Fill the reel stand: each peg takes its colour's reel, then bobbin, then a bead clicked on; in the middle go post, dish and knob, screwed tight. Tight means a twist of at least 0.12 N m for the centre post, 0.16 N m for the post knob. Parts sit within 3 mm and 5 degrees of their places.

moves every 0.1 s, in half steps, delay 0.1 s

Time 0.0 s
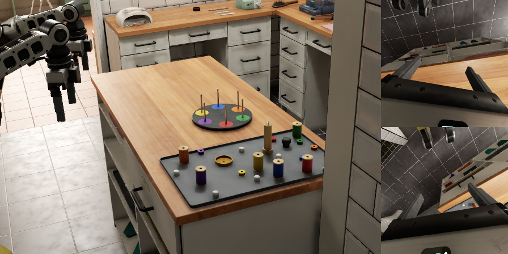C526 R409649593500600500504500600110e356617550 L401658688500600500504500600110e333625699

hold
R500496500 L500496500
R500486500e500488500 L500488500e500488500
R500474500e500472500 L500474500e500472500
R500464500e500460500 L500464500e500462500
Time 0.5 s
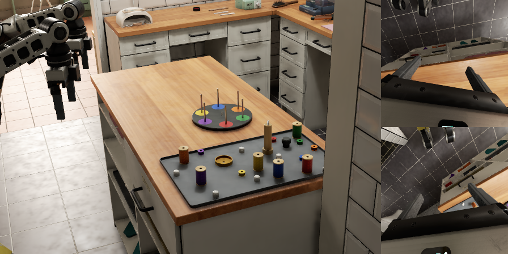C526 R409647593500600500504500600110e356616550 L401656688500600500504500600110e333624699

R500456500e502460501 L500454500e501458498
R500448500e502462505 L500448500e501456496
R500454500e501462503 L500454500e501458498
R500460500e500460500 L500460500e500460500
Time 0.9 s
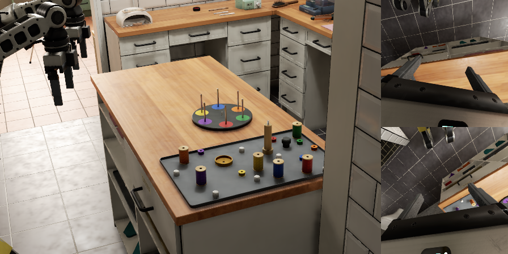C526 R409636593500600500504500600110e356608551 L401646688500600500504500600110e333615699

R500462500e500460500 L500462500e500460500
R500460500e500460500 L500460500e500460500
R500460500e500460500 L500460500e500460500
R500460500e500460500 L500460500e500460500
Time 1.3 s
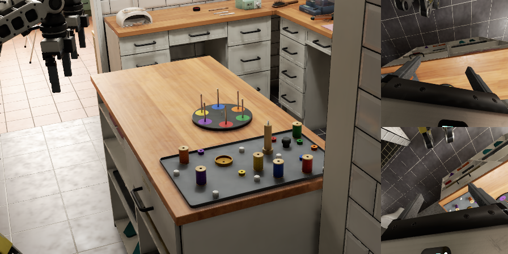C526 R409628593500600500504500600110e356599551 L401637688500600500504500600110e333606699

R500462500e500460500 L500462500e499462502
R500462500e500460500 L500464500e499462502
R500462500e500460500 L500464500e499462502
R500460500e500460500 L500460500e500460500
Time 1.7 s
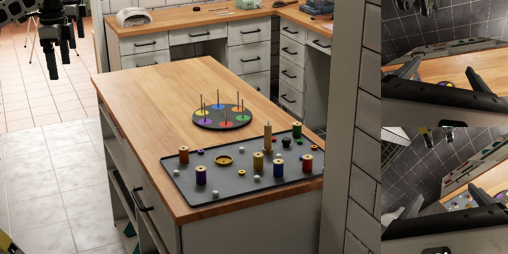C526 R409618593499600500504500600110e356588551 L401627688500600500504500600110e333595699

R500460500e500460500 L500460500e500460500
R500464500e499460497 L500464500e499462502
R500474500e498458495 L500474500e498464506
R500486500e498472495 L500486500e499478504
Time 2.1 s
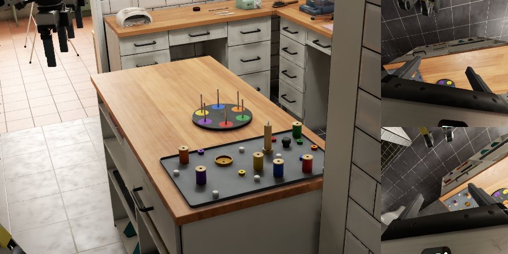C526 R409611593500600500504500600110e356581551 L401620688500600500504500600110e333588699

hold
hold
hold
hold
hold
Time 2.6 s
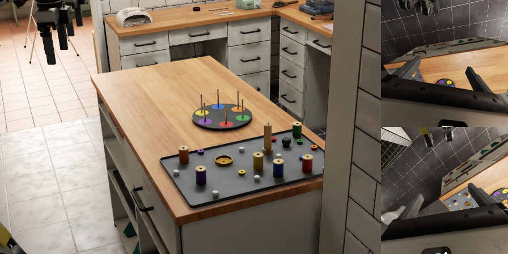C526 R409610593500600500504500600110e356578550 L401619688500600500504500600110e333586699

B502500498
B509500492
B519500483
B530499474
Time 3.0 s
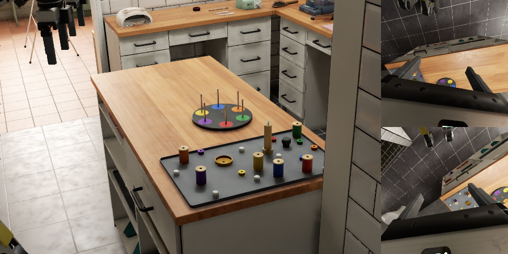C526 R411610591500600500506500600110e357578549 L404619686500600500506500600110e335586699

B539499466
L505500498 B547498459
B553498453
B559497448
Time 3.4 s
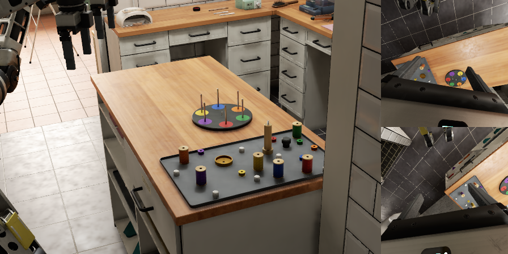C526 R428610578500600500517500599110e368578543 L432619673500600500517500599110e362586694

R501500496 B563497444
B566496442
B566496441
B566496441
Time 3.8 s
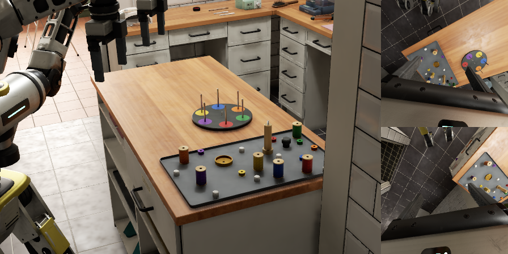C526 R451610553500600500534500594110e386578530 L472619647500600500534500594110e405585680

B564497443
B560497446
B555497451
B549498456
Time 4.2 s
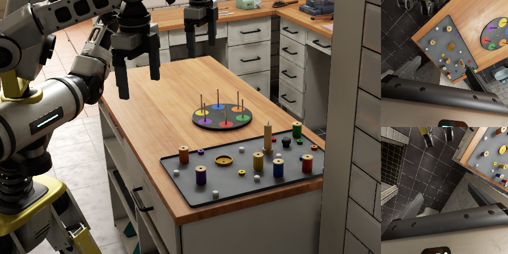C526 R470610526500600500550500587110e401578514 L506619614500600500550500587110e447585658

B542499463
B533499470
R499500504 B524499479
B514500488
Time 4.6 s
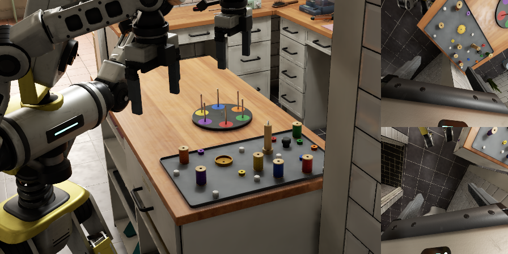C526 R479610507500600501559500581110e410578501 L524619591500600500559500581110e472585639

R499498504 L496498505
L498500506
hold
hold
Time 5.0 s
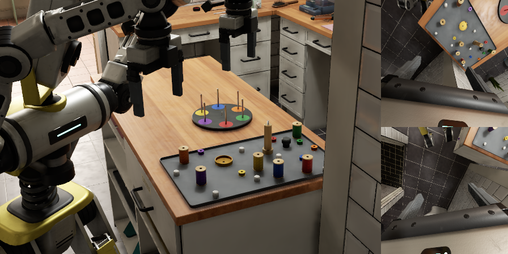C526 R479610505500600500560500580110e411578499 L526619589500600500560500580110e476586636

hold
hold
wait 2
L502500505500498500500
L504502517499496497500
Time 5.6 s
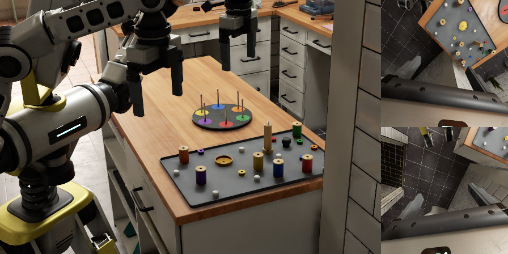C526 R479610505500600500560500580110e411578499 L526619588500600500560500580110e476586636

L507504533499494497500
L510506547499490497500e488512527
L514510559498486495500e482516536
L513516567496486494500e481524544
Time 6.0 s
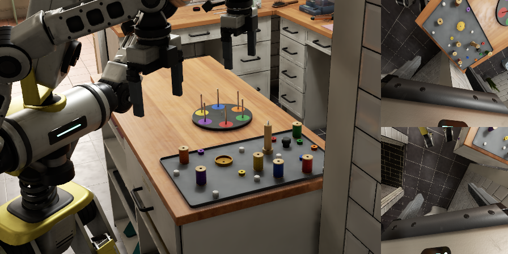C526 R479610505500600500560500580110e411578499 L528620595502600499555500583110e475588640

L512524575498484495500e482530549
L512534581497484497500e483538551
L512544581496484499500e485546552
L512554577496486499500e487552551
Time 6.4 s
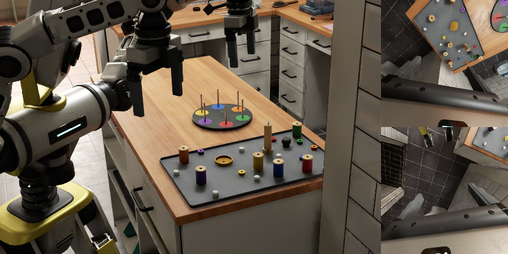C526 R479610505500600500560500580110e411578499 L531625611506600496545501589110e471594651

L511562566496488499500e491558548
L509568555496492500500e495564543
L510574542496496500500e501568537
L512578526497498501500e508568529
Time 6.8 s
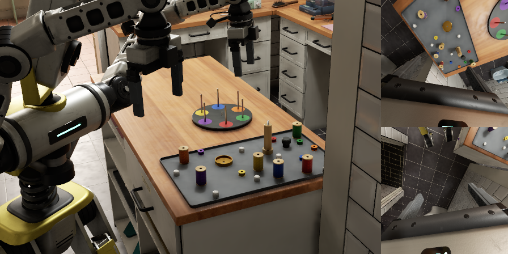C526 R479610505500600500560500580110e411578499 L533639626507600493537504593110e469608662

L512576509497502501500e514564520
L514572497500506500500e518562513
L516566485501508498500e523560507
L516558474501510498500e526550499
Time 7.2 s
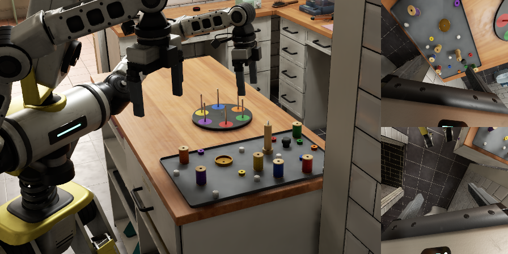C526 R479610505500600500560500580110e411578499 L536655629506599491539506592110e472622667

L515548467501512496500e527546495
L515538465502512494500e526540493
L515530465502512494500e525530490
L512524468503512497500e523524489
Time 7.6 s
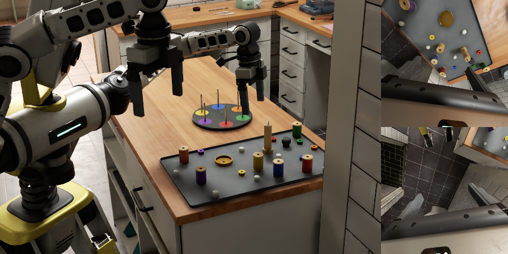C526 R479610505500600500560500580110e411578499 L539666622509599491546504588110e477633666

L511518472503510497500e521518491
L507512477501508496500e514512492
L504506482501506496500e508508496
L504504491
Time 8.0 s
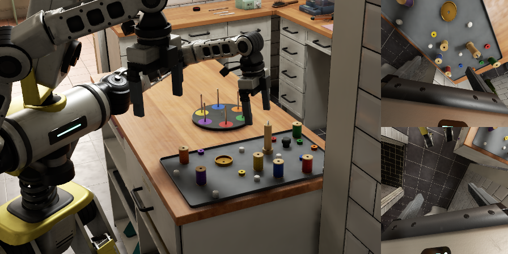C526 R479610505500600500560500580110e411578499 L542671616511599492553501585110e482637664

hold
hold
hold
hold
L500506500500500500460
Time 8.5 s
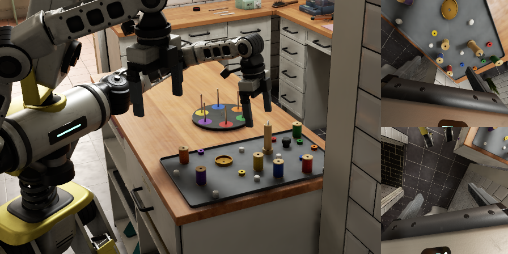C526 R479610505500600500560500580110e412578499 L542671615511599493554500584110e483637663

L500534500500500500460
L498566499500500500460
L498588499501500498471
L500598500501500498474
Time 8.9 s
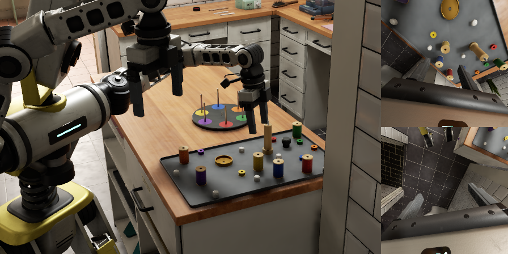C526 R479610505500600500560500580110e411578499 L542681615511599493554500584052e481637664

L500584500
L500562500
L500532500
hold
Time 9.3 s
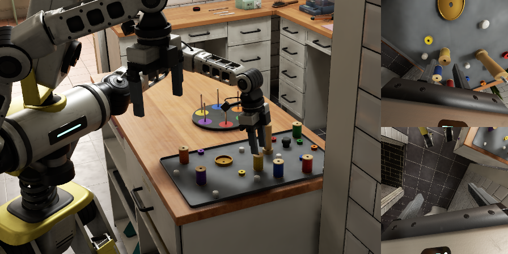C526 R479610505500600500560500580110e411578499 L542698615512599493554500584042e480636665

L500500500
hold
L500502500
L500516500
L500530500
L500532500
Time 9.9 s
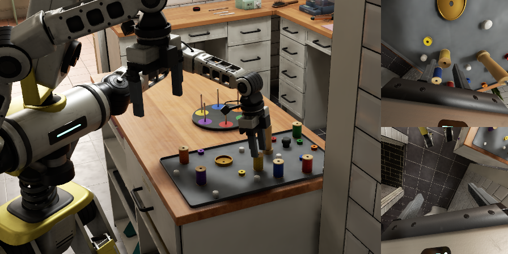C526 R479610505500600500560500580110e411578499 L542701615512599493554499584042e481636664

L498528499
L498516499
hold
hold
